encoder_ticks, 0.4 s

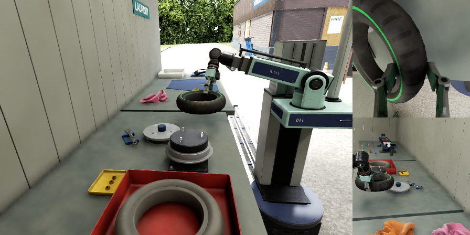R joints 105 104 23 23 34 -99 11, 37 -516 146, 51 -19 -84, -79 29 -55, 55. Torso joints 528. Base. Camera 1134 -547 429, -93 -13 -36, -12 99 -3
3247,3227,23,23,2430,924,2178,55,528,0,0,2048

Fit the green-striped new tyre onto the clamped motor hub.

3121,3268,17,17,2423,982,2336,45,528,0,0,2048
